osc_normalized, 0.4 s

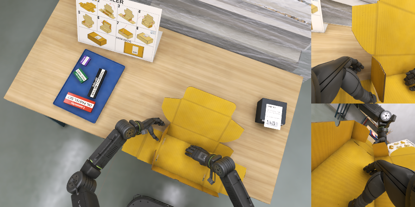R 495 -33 813, 2 2 -100, 21 98 3, 81, tips 14 -8 102, 18 89 104, 2 92 105, -11 90 102, -24 88 86. L 552 172 837, -15 -75 -65, -97 -2 25, 71, tips 12 3 104, 18 -81 105, 3 -81 105, -11 -81 102, -23 -81 89. Base. Camera 311 114 2165, 26 9 -96, 36 -93 1

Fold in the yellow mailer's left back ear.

[0.000, 0.000, 0.000, 0.000, 0.000, 0.000, -1.00, 0.000, 0.000, 0.000, 0.000, 0.000, 0.000, 0.011, -0.013, 0.000, 0.000, 0.000, 0.000, 0.000, 0.000, 0.000, 0.012, -0.223, 0.000, -0.031, -0.137, -0.001, -0.76, 0.000, 0.000, 0.000, 0.000, 0.000, 0.000, 0.000, 0.000, 0.000, 0.000, 0.000, 0.000, -0.006, -0.006, -0.001, 0.000, 0.000, 0.000]
